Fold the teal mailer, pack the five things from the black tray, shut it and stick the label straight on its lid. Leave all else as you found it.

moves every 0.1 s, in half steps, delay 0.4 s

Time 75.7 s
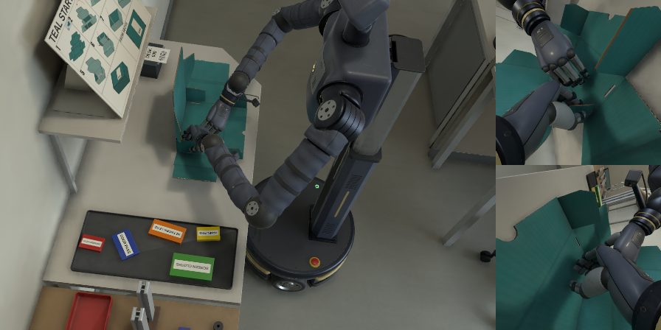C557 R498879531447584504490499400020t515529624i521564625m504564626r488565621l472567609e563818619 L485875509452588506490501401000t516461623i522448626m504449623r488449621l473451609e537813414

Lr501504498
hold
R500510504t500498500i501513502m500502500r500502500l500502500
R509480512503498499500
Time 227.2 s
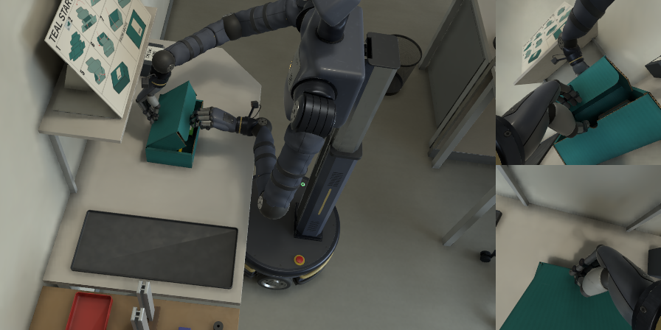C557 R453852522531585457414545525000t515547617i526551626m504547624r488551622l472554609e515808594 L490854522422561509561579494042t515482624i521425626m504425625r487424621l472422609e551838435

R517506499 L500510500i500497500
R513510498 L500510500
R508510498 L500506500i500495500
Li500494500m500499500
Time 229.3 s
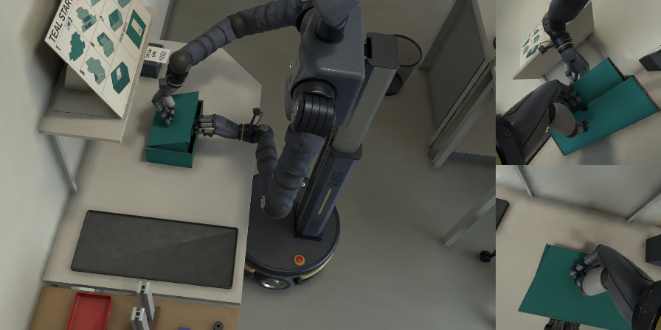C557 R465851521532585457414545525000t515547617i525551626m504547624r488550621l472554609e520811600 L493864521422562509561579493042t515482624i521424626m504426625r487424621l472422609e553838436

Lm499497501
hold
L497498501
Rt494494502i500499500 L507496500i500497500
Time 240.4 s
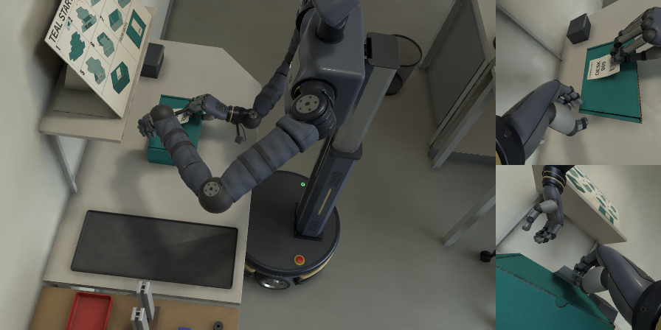C557 R481855529413549509451413505000t515541624i521553625m504552624r488549621l473550609e578841591 L459846497507599488548486413030t515476624i521430625m504430625r487430621l472428609e506789412

R500500500500498500500
R499500502500496500500
R498500503500494500500
hold
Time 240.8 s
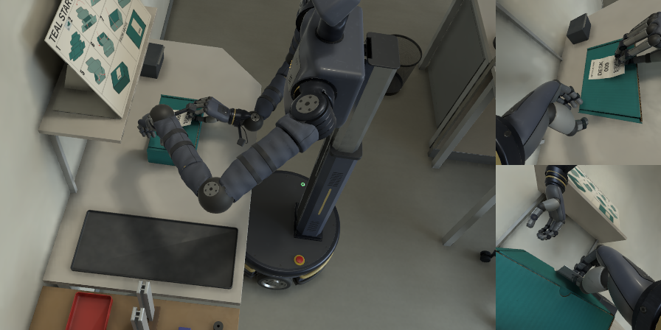C557 R483857529413549509451413505000t515541624i521553625m504552624r488549621l473550609e579841591 L459846497507599488548486413030t515476624i521430625m504430625r487430621l472428609e506789412

R499500502500498500500
hold
hold
R499500502499496502500
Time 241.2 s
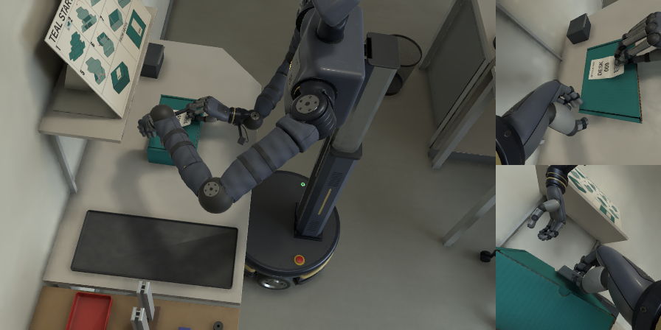C557 R482857529413549507451413503000t515541624i521553625m504552624r488549621l473550609e579840593 L459846497507599488548486413030t515476624i521430625m504430625r487430621l472428609e506789412

R497500501499494502500
R497500501500496500500
hold
Rt501505499i499495499
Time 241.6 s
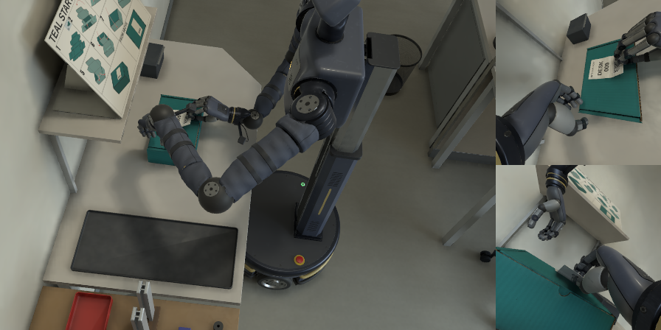C557 R482857529413549506451413503000t515541624i521553625m504552624r488549621l473550609e579840594 L459846497507599488548486413030t515476624i521430625m504430625r487430621l472428609e506789412

hold
L500500507500502500500
R500500500 L502506540503514502500
L502512578507528504500e470512550
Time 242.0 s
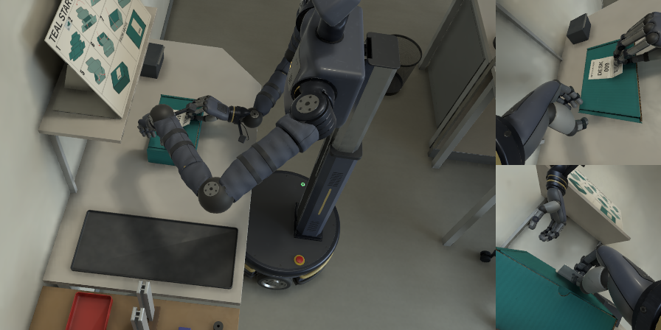C557 R482857529413549503451413502000t515541624i521553625m504552624r488549621l473550609e578840595 L459846497507599488548486413030t515476624i521430625m504430625r487430621l472428609e506789412

L501514596510534503500
L500514598511534504500
L501516596511534504500
L502518590511534504500
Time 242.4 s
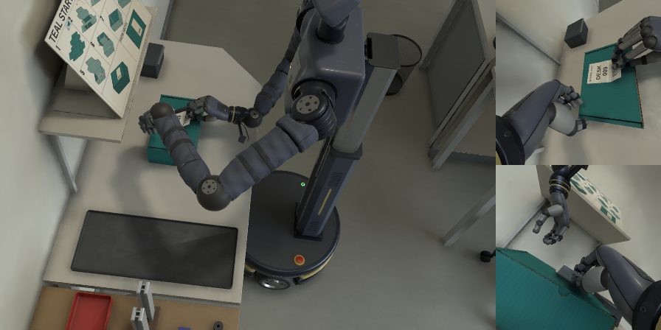C557 R482857529413549503451413502000t515540624i521552626m504552624r488549621l473550609e578840595 L459847503505599490542488410030t515476624i521430625m504430625r487430621l472428609e504790415

L501528568510524503500
L502540540505514503500
L500546516
L500540504
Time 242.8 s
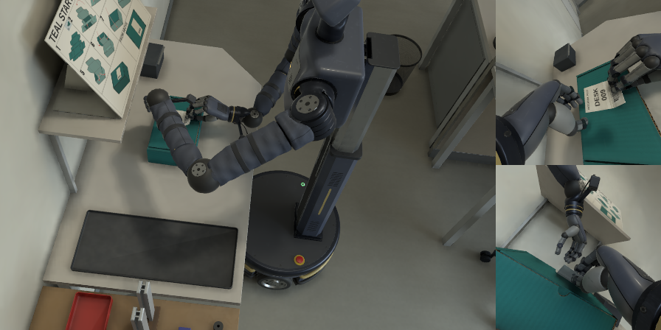C557 R482857529413549503451413502000t516540624i521552626m504552624r488549621l473550609e578840595 L459850525501600497517497401030t515476624i521430625m504430625r487430621l472428609e498794430

L500524500
L501510498500500500500
hold
hold
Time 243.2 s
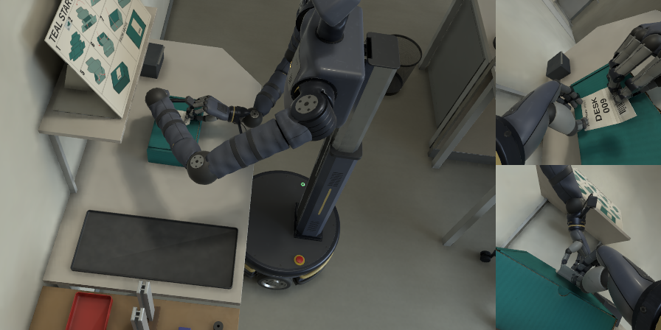C557 R482857529413549503451413502000t516540624i521552626m504552624r488549621l473550609e578840595 L459859533499600500507500400030t515476624i521430625m504430625r487430621l472428609e497799440

R497498501t500503499i500498499m500499500
R500496500t501500500i500499500m500499500
R500494500t500498500i500502500m500502500r500502500l500502500
R499494502t500497500i500503500m500503500r500503500l500503500
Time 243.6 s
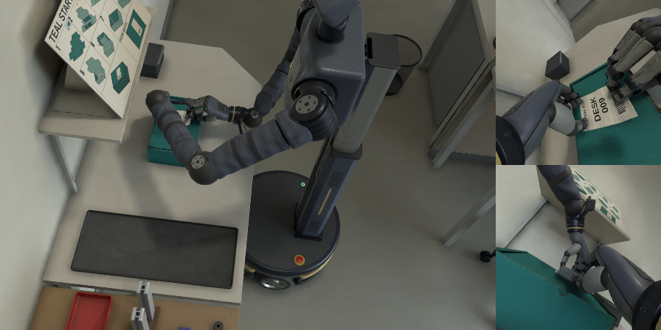C557 R482857529413549503451413502000t516540624i521552626m504552624r488549621l473550609e578840595 L459860533499600500507501400031t515476624i521431625m504430625r487430621l472428609e497800440

R497496501t500496500i500505500m500505500r500505500l500505500 Lt499499501
R500496500t499492500i500510500m500509500r500508500l500512500
Rt499489500i500510500m500509501r500509500l500509500 Li501500501
R500500500t499490500i500507500r500510501l499510500
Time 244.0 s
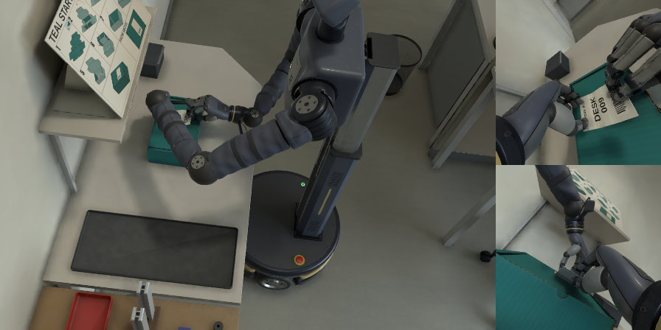C557 R482855529413549503451413502000t516539624i521553626m504553624r488550621l473551609e579840595 L459860533499600500507500400031t515476624i521431625m504430625r487430621l472428609e497800440

R500500500t499493499l500506500 L499510497
hold
Rt498499499m500501500 Li499500499
Rt498501500 Lt499499499
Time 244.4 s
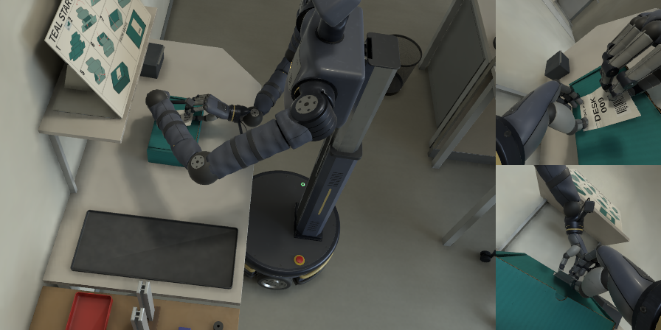C557 R482855529413549503451413502019t516529625i521563626m504562625r488559621l473562609e579840595 L459859533499600500507500400030t515476625i521431626m504430625r487430621l472428609e497800440

R504500500t498502500
R517500499t498502500 Lt499499499
R530500497t498503500
R540498496t499503500 Lt497500500
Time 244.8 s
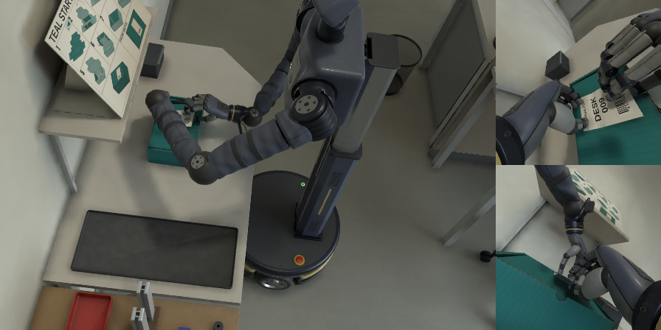C557 R482855529413549503451413502025t516524624i521564626m504564625r488564622l473567609e578840595 L459859533499600500507500400030t516476625i521431625m504430625r487430621l472428609e497800440

R547496495t500503500 Lt498500500i500498501
R552496494 Lt498497500i500501500m500501500
R547494495t501502500 Lt498502501i500500501m500500501
R524496498t501501500 Lt498503501
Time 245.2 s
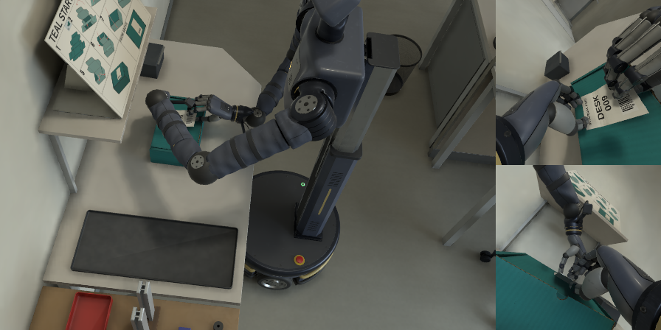C557 R486855529413549503451413502023t514526624i521564626m504564625r488564622l473567609e580840596 L460860533499600500507500400028t517474624i521432625m504431625r487430621l472428609e497800440

R505500499 Li501499500
R498502499 Lt498504501m500499500
hold
R500502500499500497500 L500508496t497504500
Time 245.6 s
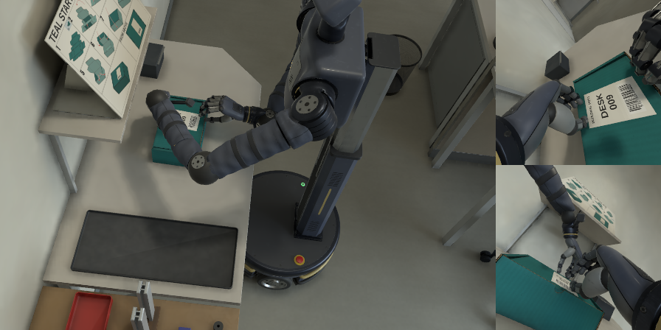C557 R496854528413549503451413502020t514529624i521564626m504564625r488564622l473567609e587839597 L460860533499600500507500400027t516473624i521431625m504431625r487430621l472428609e497800440

R512512500499502486500 L509500496t497505500
R523522497499506474500 L521494496
R529526494498508468500e530500485 L527500497i499501500
R530528497498508468500 L526510499500502500500t501499500
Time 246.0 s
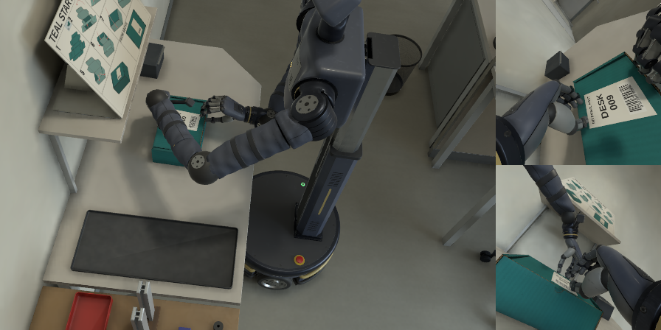C557 R496854528413549503451413502020t515529624i521564626m504564625r488564622l473567609e587839597 L460859533499600500507500400028t516474624i521430625m504431625r487430621l472428609e497800440

R522534499499506474500 L515510502t501498500
R506540501500504481500 L509508501
R493544503499502490500 L520510498t502497500i501499500e502498489
R487542502 L535510495t503497500
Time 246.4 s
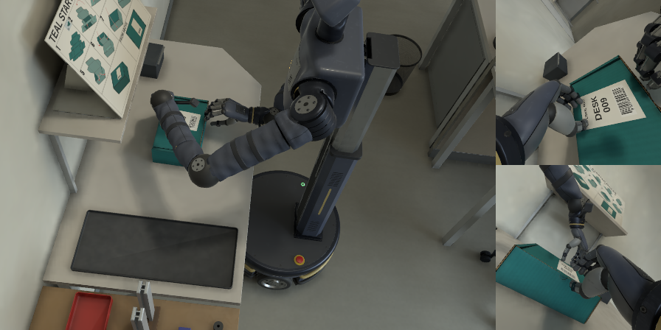C557 R502859527424565506435424506020t515529624i521564626m504564625r488564622l473567609e592839595 L464860532499600500507500400033t514478624i521431625m504431625r487430621l472428609e498801438

R490526501 L544510493
L556512496m502503499
Rm500502502 L562512497t500501500m505507498
L567514498t499501500m507512497
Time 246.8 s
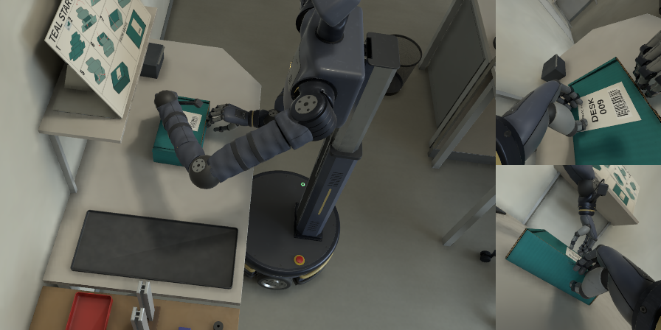C557 R503868528432573507427432508020t515529624i521564626m504563624r488564622l473567609e594839592 L467860533498600500507500400031t513476624i521431625m503429626r487430621l472428609e498800437

Rm500506504 L572514501m510517497
Rm500508505r499503501 L576514501m512523495
Rm500510506r499506501 L581516501m515527495
Ri501505501m500513507r499508502 L582516502m516535494
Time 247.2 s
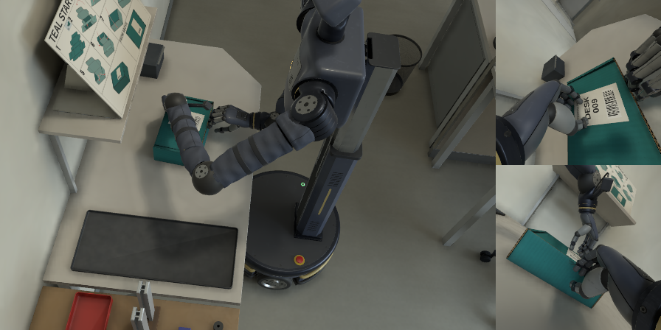C557 R504868527430571508429430508017t515529624i521563625m504559622r488563621l473567609e595839592 L472859531495600501510501400037t516475624i521431625m495417627r487430621l472428609e500801433

Rm500510505 L540512496m505525492
Ri500501500m500508503r500500501 L511508497m499500500
Ri500499500m500506502r500499500 Lt502502501m498490503
Rm500505501 Lt503502501
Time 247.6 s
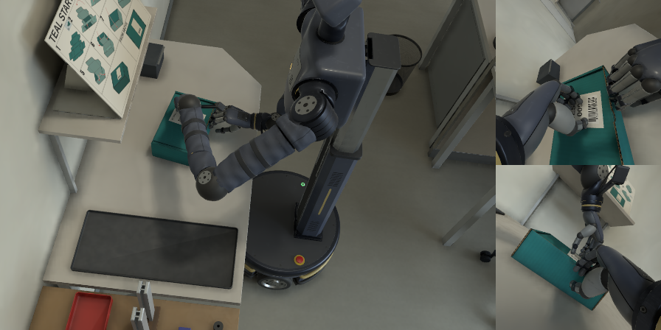C557 R504869527431571509429430508019t515529624i521564625m504563625r487564621l473567609e595839591 L485860531497600501509501400029t513475624i521431625m505431625r487430621l472428609e503803430

Rm500504500 Li500500501m498493502
R498498499t500497500i500503500m500507500r500503500l500503500 L499504497t503507501i500496501m499493501r500496500l500496500
R518488497t500488500i500511500m500515498r500511500l500512500 L499486497t503517500i499485500m499486500r500488500l500488500
R536476503t500480500i500519500m500524498r500518500l499518500 L501464498500500500500t501522499i499474499m500482500r500485501l500481499
